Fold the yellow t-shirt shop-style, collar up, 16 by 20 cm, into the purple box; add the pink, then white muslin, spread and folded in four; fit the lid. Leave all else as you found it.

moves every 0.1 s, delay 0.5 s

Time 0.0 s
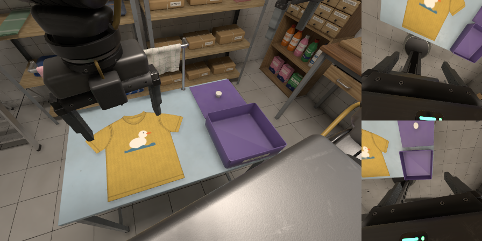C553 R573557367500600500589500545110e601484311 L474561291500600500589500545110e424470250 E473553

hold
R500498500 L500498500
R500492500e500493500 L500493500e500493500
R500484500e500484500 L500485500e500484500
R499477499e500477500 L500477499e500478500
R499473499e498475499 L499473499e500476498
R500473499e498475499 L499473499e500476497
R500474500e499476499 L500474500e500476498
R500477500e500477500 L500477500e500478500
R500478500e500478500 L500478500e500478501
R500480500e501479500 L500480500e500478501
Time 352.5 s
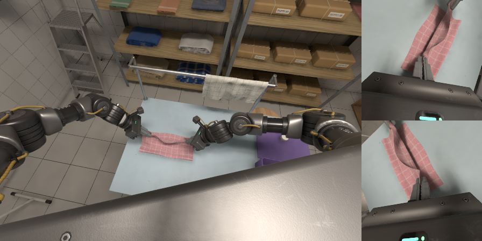C560 R507690327444582515548517586002e605613305 L461690336558581494513483402002e396597295 E488560

hold
hold
hold
R501499501500500500510 L500499501500500500510
R502499503500500500511 L500499503500500500511
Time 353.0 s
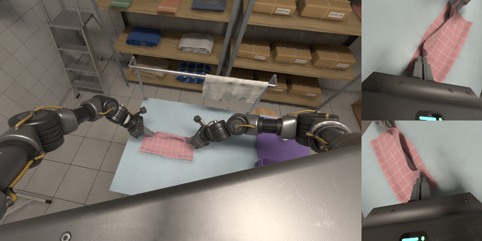C560 R508697330445582515553521582002e602614305 L462697339557582494519479404002e404600297 E488560

R502499504 L499499504
R502499503500500500512 L499499504500500500512
R502498503 L499499504
R502498503500500500507 L499499504500500500507
R502499503 L499499503
R503499503500500500506 L499499504500500500506
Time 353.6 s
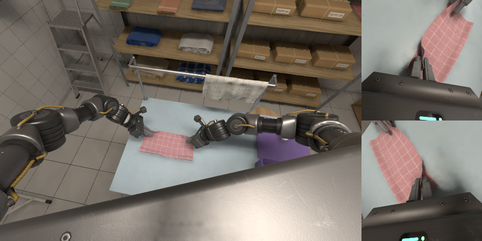C560 R508697331445582515553521582013e603614305 L462696340557582494519479404013e405600298 E488560

R503499504 L499498504
R502498504 L499498504
R502497503 L499496504
R503494503500500500503 L498494504500500500503
R505490504 L497490505
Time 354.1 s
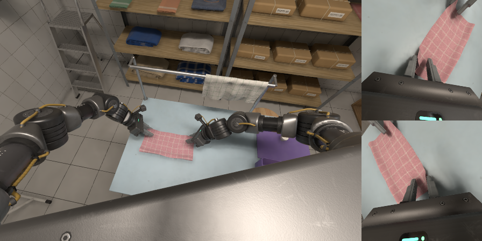C560 R509696333445582515553521582032e603613306 L461696342557582493519479404032e407599299 E488560

R506487504 L496488505
R506486502 L496485505
R506485501500500500503 L495485503500500500503
R506484500 L494484502
R505484499 L494484501
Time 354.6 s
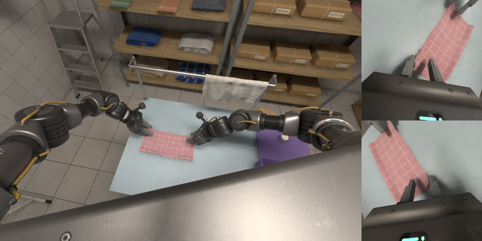C560 R511693335445582515553521582035e605611306 L460694344557582493519479404035e407597300 E488560

R504484499 L495484501
R504485498 L495485500
R503488498 L497488499e490490501
R502492499500500500503 L498491500500500500503
R501496500 L499495500
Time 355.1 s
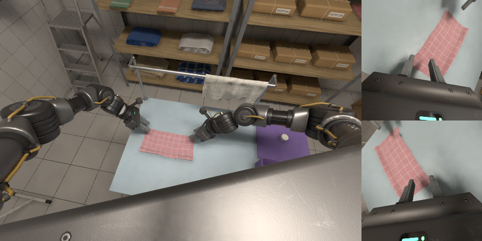C560 R514686335445582515553521582038e609607307 L458686346557582494519479404038e402593300 E488560

hold
R500499500
hold
hold
hold
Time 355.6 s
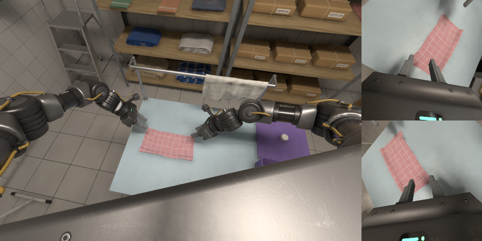C560 R515681335445582515553521582040e612605308 L456681346557582494519479404041e397589301 E488560

hold
R499500500501497499500 L501500498500499501500
R498500500501493499500 L501500495500497501500
R496500499502488498500 L502500492499494502500
R494500498503485498500 L502500490499492503500
R493499499504484498500 L503500490499491503500
R494499500503484497500 L502500489499491504500
R494500500503484497500 L504500490499491503500
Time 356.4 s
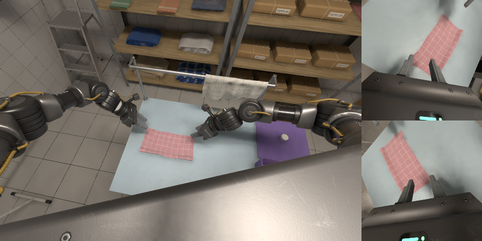C560 R515681335445582514550519585041e611604308 L456681345557582495521479404041e396590300 E488560

R494500500503484497500e487493515 L505500490499491503500
R493500499503484498500e486492515 L505500490499491503500
R493500500503484497500e485493514 L504500489499491504500
R493500500503484497500e484495513 L504500490499491504500
R493500500504484497500e483495513 L505500490499491503500
